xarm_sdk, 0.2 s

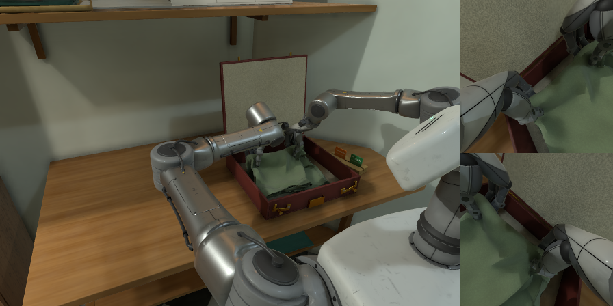R 741 -166 68, -16 0 -99, 95 28 -16, 3, tips 18 45 132, 20 64 136, 6 64 135, -12 59 131. L 723 -6 68, -17 -3 -99, -98 7 16, 4, tips 17 -42 134, 21 -63 136, 7 -61 135, -11 -60 130. Base. Camera -123 355 659, 82 -25 -52, -28 -96 1
right.set_servo_cartesian([741.4, -165.9, 68.4, -171.0, -2.6, 106.2])
right.set_gripper_position(25)
right.move_thumb(17.8, 44.9, 132.4)
right.move_index(19.6, 64.2, 135.8)
right.move_middle(5.9, 64.1, 135.2)
right.move_ring(-11.7, 58.7, 130.6)
left.set_servo_cartesian([722.9, -5.9, 67.7, 170.6, -2.4, -93.7])
left.set_gripper_position(34)
left.move_thumb(17.1, -41.8, 133.9)
left.move_index(21.2, -62.9, 135.7)
left.move_middle(6.9, -61.4, 135.1)
left.move_ring(-11.4, -59.8, 130.4)
base.move(0.0, 0.0, 0.0)

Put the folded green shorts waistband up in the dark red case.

right.set_servo_cartesian([752.8, -164.9, 58.6, -171.5, -2.1, 106.2])
right.set_gripper_position(0)
right.move_thumb(21.8, 78.0, 114.3)
right.move_index(21.3, 39.6, 124.5)
right.move_middle(5.7, 51.4, 129.3)
right.move_ring(-11.1, 55.2, 128.6)
left.set_servo_cartesian([734.5, -3.5, 57.8, 170.8, -2.4, -93.5])
left.set_gripper_position(0)
left.move_thumb(22.4, -79.9, 113.3)
left.move_index(20.7, -38.9, 124.7)
left.move_middle(6.0, -49.2, 129.3)
left.move_ring(-11.2, -57.2, 129.4)
